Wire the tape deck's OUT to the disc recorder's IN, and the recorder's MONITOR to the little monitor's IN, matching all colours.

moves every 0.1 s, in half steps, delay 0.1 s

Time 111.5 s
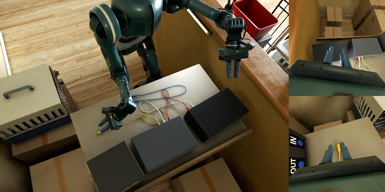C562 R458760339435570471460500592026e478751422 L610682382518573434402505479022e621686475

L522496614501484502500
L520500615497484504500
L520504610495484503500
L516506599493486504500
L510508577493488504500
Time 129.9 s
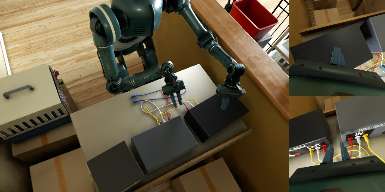C562 R557747368534566433411501455022e468741393 L618737363497584446400500505000e601716461

R420490459496510500500e433494487
R440492469496508500500e449494490
R460494481498506501500
R479498491
R494498497500502500500
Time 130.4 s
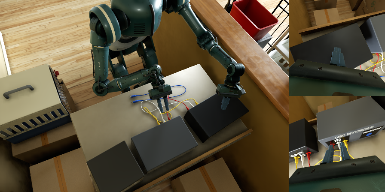C562 R541745360529564429408500462022e456740391 L618737363497584446400500505000e601716461

hold
hold
hold
B500497499
B499492498
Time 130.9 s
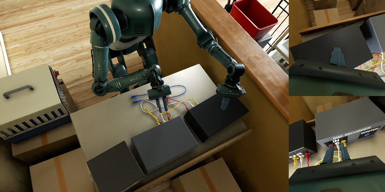C562 R540745360529564429407500462022e456740391 L618737363497584446400500505000e600716461

R499502498 B498486497
B497481495
B496476494
B496472492
B496468492
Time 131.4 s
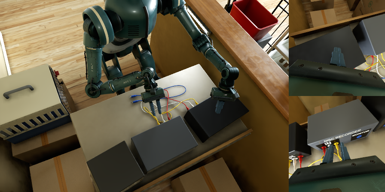C562 R528745354528564428407500464022e445740386 L606737355496584446400500507000e591716454

B495466491
B494464491
B494463490
B495463490
B495464490
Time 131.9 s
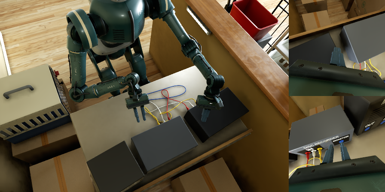C562 R507745344525564427405500468022e424740379 L585737342495584446401500510000e572716441

B495466491
B496469492
B496472493
B497477494
B497482495
